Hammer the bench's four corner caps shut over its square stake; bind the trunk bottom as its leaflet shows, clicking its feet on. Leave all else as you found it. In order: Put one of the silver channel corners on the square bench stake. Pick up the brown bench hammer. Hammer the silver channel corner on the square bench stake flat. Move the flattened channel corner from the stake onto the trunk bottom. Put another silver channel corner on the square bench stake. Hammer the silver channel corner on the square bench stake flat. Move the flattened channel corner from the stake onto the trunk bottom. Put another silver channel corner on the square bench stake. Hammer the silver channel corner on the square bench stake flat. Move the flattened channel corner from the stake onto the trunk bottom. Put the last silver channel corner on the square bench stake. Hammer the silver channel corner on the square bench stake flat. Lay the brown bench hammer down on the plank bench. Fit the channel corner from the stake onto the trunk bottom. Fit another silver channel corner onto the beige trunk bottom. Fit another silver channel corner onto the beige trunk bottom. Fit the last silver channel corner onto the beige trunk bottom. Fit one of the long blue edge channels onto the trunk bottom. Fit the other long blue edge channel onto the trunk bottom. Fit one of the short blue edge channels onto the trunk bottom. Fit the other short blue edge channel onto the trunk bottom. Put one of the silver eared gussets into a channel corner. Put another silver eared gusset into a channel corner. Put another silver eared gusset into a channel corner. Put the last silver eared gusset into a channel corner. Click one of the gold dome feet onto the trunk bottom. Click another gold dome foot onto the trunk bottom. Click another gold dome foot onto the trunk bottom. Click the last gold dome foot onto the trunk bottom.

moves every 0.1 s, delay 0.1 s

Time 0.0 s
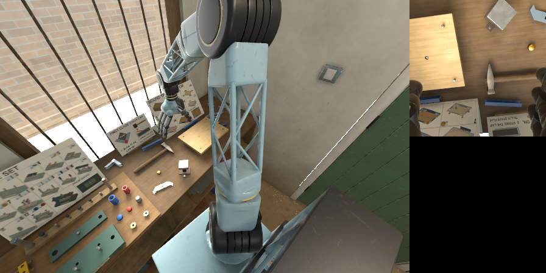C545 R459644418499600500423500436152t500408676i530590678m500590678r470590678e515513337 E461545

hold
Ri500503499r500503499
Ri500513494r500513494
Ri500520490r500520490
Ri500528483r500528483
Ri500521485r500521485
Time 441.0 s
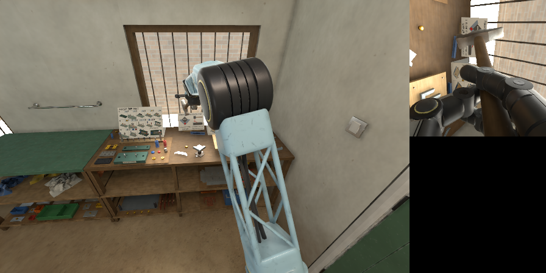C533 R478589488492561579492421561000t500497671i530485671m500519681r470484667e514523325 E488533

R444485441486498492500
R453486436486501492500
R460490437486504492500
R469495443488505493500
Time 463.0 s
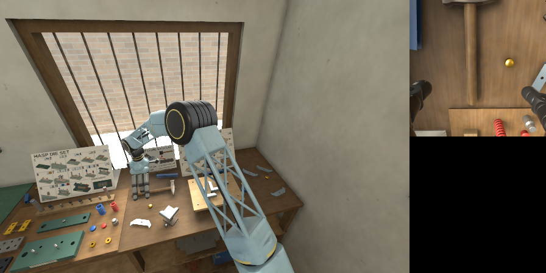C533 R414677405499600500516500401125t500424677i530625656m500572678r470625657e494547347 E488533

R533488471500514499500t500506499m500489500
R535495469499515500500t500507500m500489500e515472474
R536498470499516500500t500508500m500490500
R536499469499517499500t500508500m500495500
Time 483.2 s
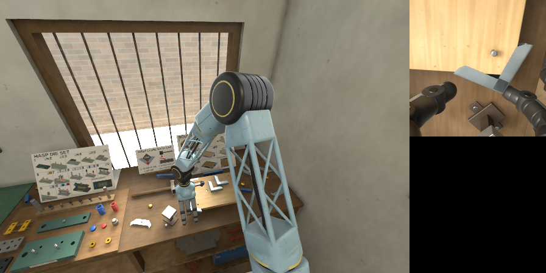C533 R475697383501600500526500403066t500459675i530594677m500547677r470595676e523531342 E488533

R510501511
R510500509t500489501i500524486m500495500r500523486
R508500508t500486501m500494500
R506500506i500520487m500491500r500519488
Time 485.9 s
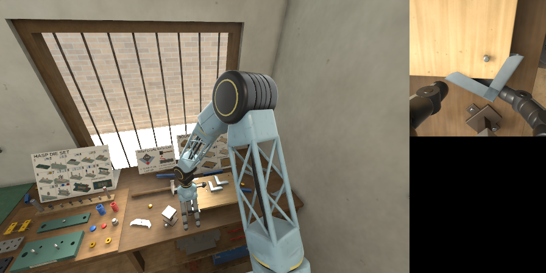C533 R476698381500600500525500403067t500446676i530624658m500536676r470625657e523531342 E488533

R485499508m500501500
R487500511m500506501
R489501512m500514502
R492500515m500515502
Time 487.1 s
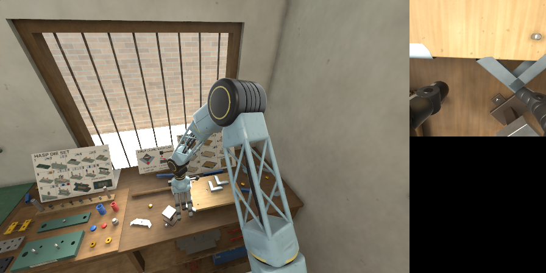C533 R468698393499600499523499403095t500446676i530624658m500564677r470625657e521536348 E488533

Rm500479500
Rm500477500
Rm500476499
Rm500475499
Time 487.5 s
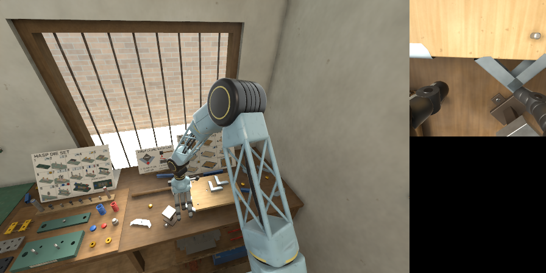C533 R468698392499600499523499403092t500446676i530624658m500561678r470625657e521536348 E488533

Rm500474499
Rm500473499
Rm500473498
R504500505m500473498
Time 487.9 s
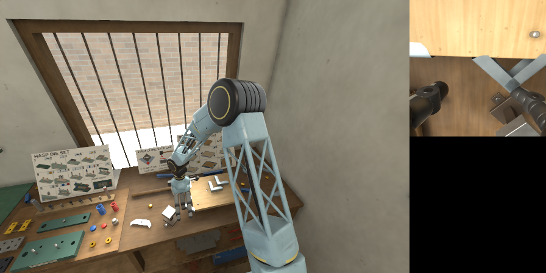C533 R467697392499600499523499403088t500446676i530624658m500557678r470625657e521536348 E488533

Rm500473497
Rm500473497
hold
Rm500474497
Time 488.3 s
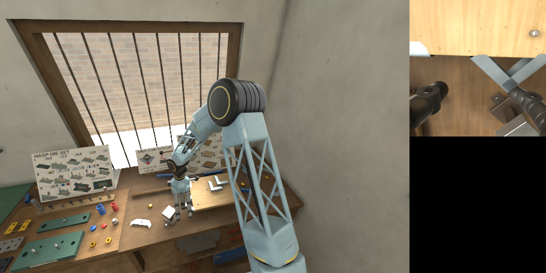C533 R467697392499600499523499403085t500446676i530624658m500554678r470625657e521536348 E488533

R505500505501497500500m500474497
R507500501501494500500m500474497
R508500498501491500500m500474497
R509500496501490499500
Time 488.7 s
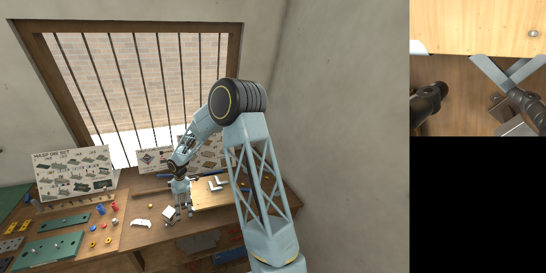C533 R467697391499600499527499404080t500446676i530624658m500548678r470625657e522535348 E488533

R511500497501490499500
R510500497501490500500m500483498
R507500496501491500500m500499500
R502500496500495500500m500517502
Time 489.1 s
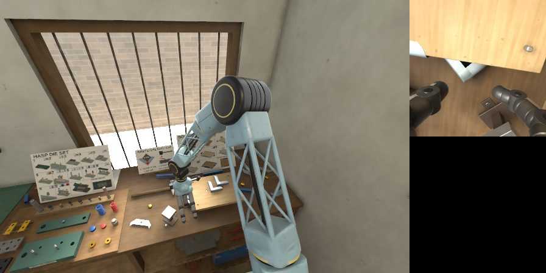C533 R470697389499600500537500407061t500446676i530624658m500530676r470625657e523535346 E488533

R499500497m500520502
R500500499500499500500m500515501
hold
hold
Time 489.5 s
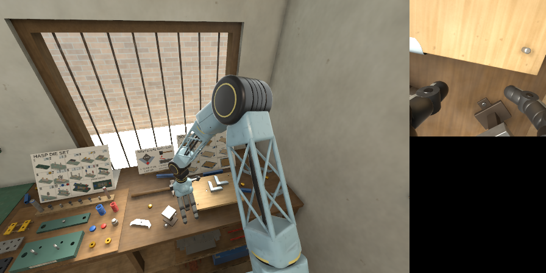C533 R470697388500600500540500408082t500446676i530624658m500550678r470625657e524534346 E488533

R501487501t500499500m500503500
R501472501t500495500m500506500
R500458500t500492500m500509500e512480475
R500455500e512479472
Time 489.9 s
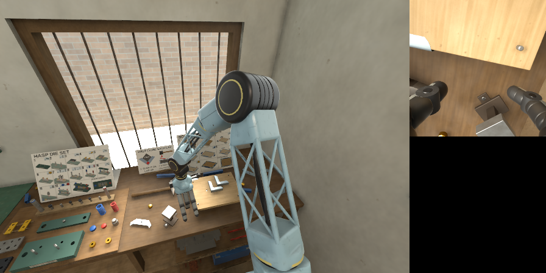C533 R471687388500600500540500408091t500442676i530624658m500556678r470625657e527529341 E488533

R499460500t500495500
R501471500
R501485500
hold
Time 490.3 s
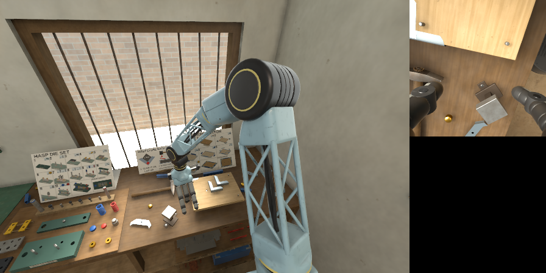C533 R471675388499600500540500408099t500438676i530624658m500560678r470625657e531524333 E488533

hold
R500500501
hold
hold
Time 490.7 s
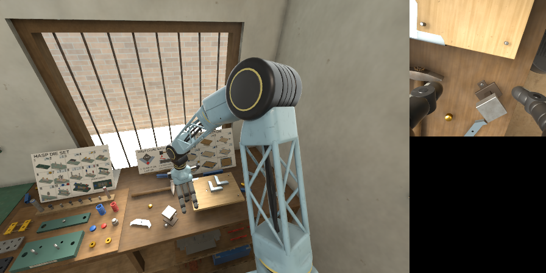C533 R471675388500600500540500408099t500438676i530624658m500560678r470625657e531524333 E488533

B497500500
B488500500
B476500500
B463500500
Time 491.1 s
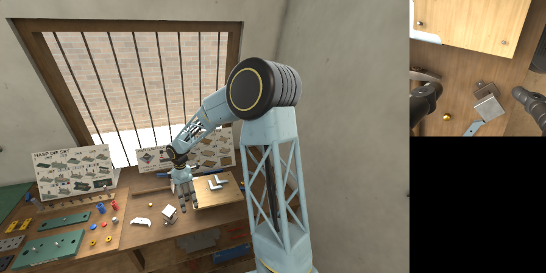C533 R471675388500600499540500408099t500438676i530624658m500560678r470625657e531524334 E488534

B452500500
B443500500
B437500500
B433500500
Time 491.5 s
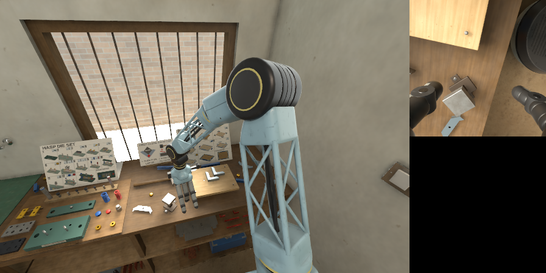C533 R471675388500600500540500408099t500438676i530624658m500560678r470625657e531524336 E488533

B432500500
B434500500
B439500500
B447500500
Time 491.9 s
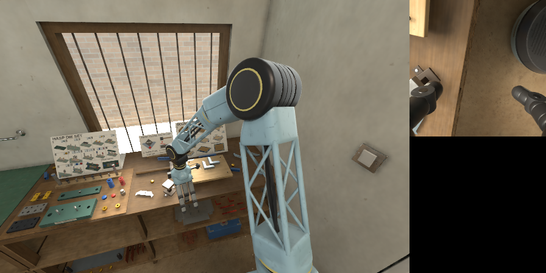C533 R470675388500600500540500408099t500438676i530624658m500560678r470625657e530524336 E488533

B457500500
B469500500
B482500500
hold
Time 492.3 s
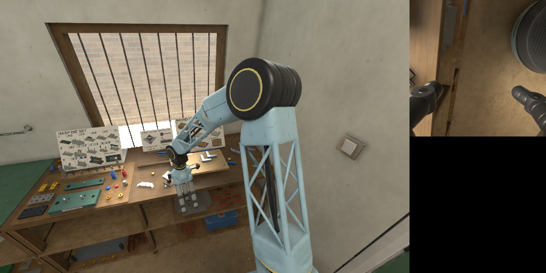C533 R470674388500600500540500408099t500438676i530624658m500560678r470625657e531524333 E488533

hold
hold
hold
hold
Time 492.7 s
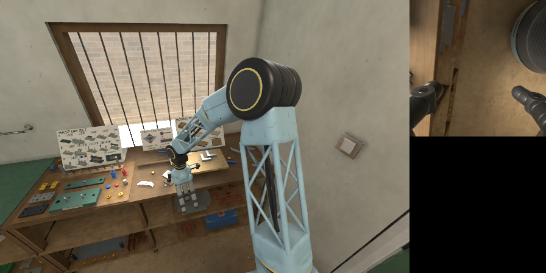C533 R470675388500600500540500408099t500438676i530624658m500560678r470625657e531524333 E488533

hold
R499501500500501501500
R498502501501503501500
R497503502501505502500
